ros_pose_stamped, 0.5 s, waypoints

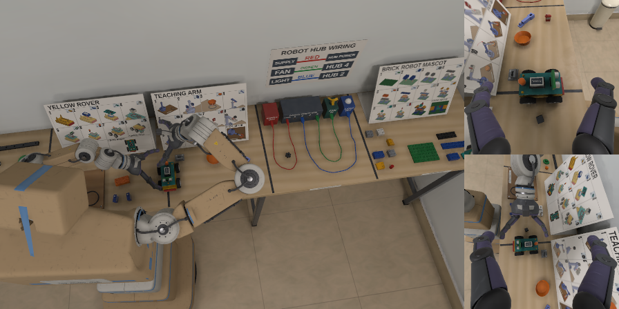R 368 -222 334, 15 67 -73, 98 -1 19, 126, tips 0 -86 139, 0 85 140. L 344 -183 137, 8 -73 -68, -99 -11 1, 126, tips 0 88 137, 0 -88 138. Base. Camera -205 -472 1437, 42 -2 -91, -3 -100 1
right_pose: {position: {x: 0.3677, y: -0.2224, z: 0.3340}, orientation: {x: -0.638, y: -0.677, z: -0.315, w: 0.187}}
right_gripper: {position: 0.1261}
right_thumb: {thumb_x: 0.0000, thumb_y: -0.0856, thumb_z: 0.1394}
right_index: {index_x: 0.0000, index_y: 0.0850, index_z: 0.1397}
left_pose: {position: {x: 0.3439, y: -0.1831, z: 0.1373}, orientation: {x: 0.683, y: -0.610, z: 0.297, w: 0.271}}
left_gripper: {position: 0.1261}
left_thumb: {thumb_x: 0.0000, thumb_y: 0.0883, thumb_z: 0.1370}
left_index: {index_x: 0.0000, index_y: -0.0885, index_z: 0.1378}
base: {forward: 0.0000, left: 0.0000, turn_left: 0.000}

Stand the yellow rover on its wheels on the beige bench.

finished: true
